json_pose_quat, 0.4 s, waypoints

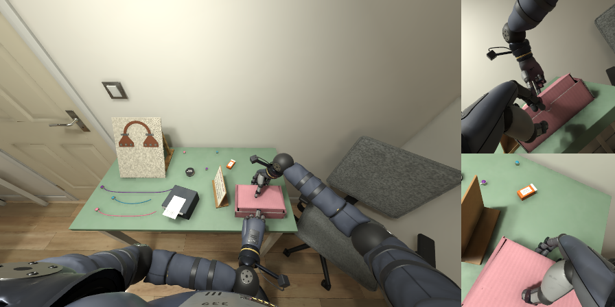R 509 -53 75, -47 25 -85, 88 11 -45, 72, tips 15 4 125, 23 91 126, 6 92 125, -10 40 60, -22 40 54. L 360 -67 81, 59 -9 -80, -79 11 -60, 22, tips 15 -30 124, 24 -63 126, 6 -70 127, -10 -40 66, -21 -39 59. Base. Head 8 47. Camera 130 11 714, 68 9 -73, 14 -99 0
{"right": {"position": [0.509, -0.053, 0.075], "rotation": [0.267, -0.662, -0.697, 0.072], "gripper": 0.072, "thumb": [0.015, 0.004, 0.125], "index": [0.023, 0.091, 0.126], "middle": [0.006, 0.092, 0.125], "ring": [-0.010, 0.040, 0.060], "little": [-0.022, 0.040, 0.054]}, "left": {"position": [0.360, -0.067, 0.081], "rotation": [0.205, -0.624, 0.715, -0.239], "gripper": 0.022, "thumb": [0.015, -0.030, 0.124], "index": [0.024, -0.063, 0.126], "middle": [0.006, -0.070, 0.127], "ring": [-0.010, -0.040, 0.066], "little": [-0.021, -0.039, 0.059]}, "base": [0.000, 0.000, 0.000], "head": [0.138, 0.820]}

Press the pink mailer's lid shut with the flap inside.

{"right": {"position": [0.506, -0.053, 0.071], "rotation": [0.252, -0.663, -0.703, 0.053], "gripper": 0.071, "thumb": [0.015, 0.005, 0.125], "middle": [0.006, 0.091, 0.125], "ring": [-0.010, 0.041, 0.063], "little": [-0.021, 0.039, 0.057]}, "left": {"position": [0.336, -0.071, 0.091], "rotation": [0.225, -0.617, 0.708, -0.260], "gripper": 0.019, "middle": [0.006, -0.064, 0.126], "little": [-0.021, -0.039, 0.060]}, "head": [0.135, 0.820]}
